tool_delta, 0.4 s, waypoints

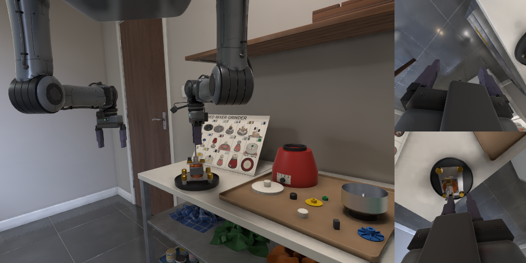R -8 171 925, 0 100 0, 17 0 -99, 30. L -367 176 958, 0 100 0, 98 0 -20, 94. Base. Camera 365, -1 14 99, 100 5 0

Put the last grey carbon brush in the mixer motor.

R586616528500500463501 L500500500500500500500 B500500500
